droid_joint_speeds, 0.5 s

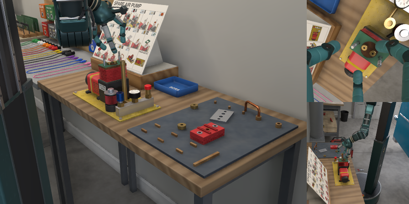R joints -105 33 82 -52 -84 -124, 73 540 210, 25 20 -95, -74 -59 -32, 66, tips 0 -41 153, 36 21 153, -36 21 153. Torso joints 787. Base. Camera 253 -648 468, -3 93 -38, 100 2 -3

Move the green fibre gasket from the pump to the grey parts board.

[0.00, -0.05, -0.19, -0.03, 0.15, 0.19, 0.55, 0.000, 0.000, 0.000, 0.000, 0.000, 0.000, 0.000, 0.000, 0.000, 0.000, 0.000, 0.000, 0.000]
